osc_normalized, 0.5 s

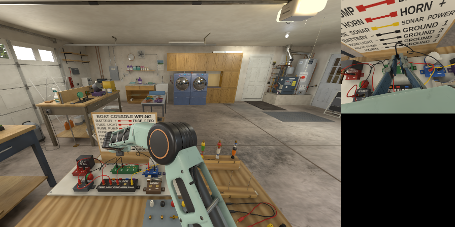R 665 421 197, 72 11 -69, 15 -99 1, 11. Base. Camera 13 136 681, 94 1 -34, 1 -100 0

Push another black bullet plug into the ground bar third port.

[-0.005, 0.062, -0.511, 0.002, -0.014, -0.004, 0.99, 0.000, 0.000, 0.000]
